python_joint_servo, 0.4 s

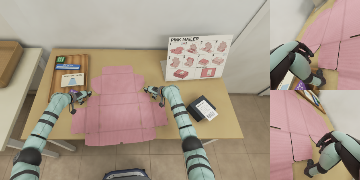R joints 43 23 -10 58 77 -68 -26, 624 -202 30, 10 10 -99, 70 70 14, 25, tips 13 13 91, 13 65 91, 5 37 63. L joints 47 33 -32 58 90 -55 -24, 625 198 28, 10 -10 -99, -70 70 -14, 25, tips 13 -13 91, 14 -65 91, 5 -37 63. Torso joints 282. Base. Camera 181 -32 897, 49 -8 -87, -10 -99 4
right.servo_j([0.751, 0.405, -0.173, 1.015, 1.344, -1.194, -0.460])
right.gripper.move(0.025)
right.move_thumb(0.013, 0.013, 0.091)
right.move_index(0.013, 0.065, 0.091)
right.move_middle(0.005, 0.037, 0.063)
left.servo_j([0.825, 0.584, -0.565, 1.011, 1.571, -0.954, -0.427])
left.gripper.move(0.025)
left.move_thumb(0.013, -0.013, 0.091)
left.move_index(0.014, -0.065, 0.091)
left.move_middle(0.005, -0.037, 0.063)
torso.move(0.282)
base.move(0.000, 0.000, 0.000)

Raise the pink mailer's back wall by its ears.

right.servo_j([0.754, 0.396, -0.171, 0.979, 1.345, -1.171, -0.498])
left.servo_j([0.823, 0.565, -0.562, 0.978, 1.572, -0.940, -0.461])
